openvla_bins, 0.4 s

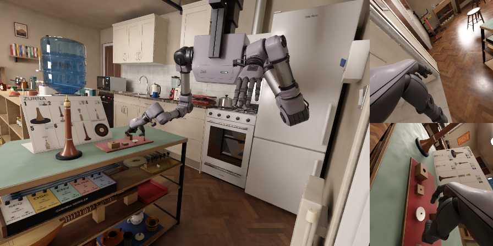R -309 81 1122, -22 80 56, -96 -7 -29, 25, tips 15 18 109, 23 74 109, 5 43 74, -11 40 66, -27 38 59. L 205 -77 655, -9 98 19, 46 -13 88, 96, tips 15 12 123, 26 -105 124, 5 -106 125, -16 -106 122, -40 -102 103. Base. Camera 377, 8 -98 -20

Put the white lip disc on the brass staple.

128 132 128 128 128 128 68 128 128 128 128 128 128 128 128 128 128 128 128 128 128 128 128 128 128 128 128 128 255 128 128 128 128 128 128 128 128 128 128 128 128 128 128 128 128 128 128
